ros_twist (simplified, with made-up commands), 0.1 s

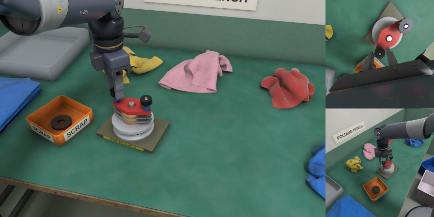R 576 -39 127, 0 0 -100, -67 -74 0, 36. Camera 37 -313 559, 74 21 -64, 27 -96 0

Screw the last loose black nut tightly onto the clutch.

twist: {linear: {x: 0.003, y: -0.001, z: 0.003}, angular: {x: 0.00, y: 0.01, z: 1.17}}
gripper: {position: 0.000}
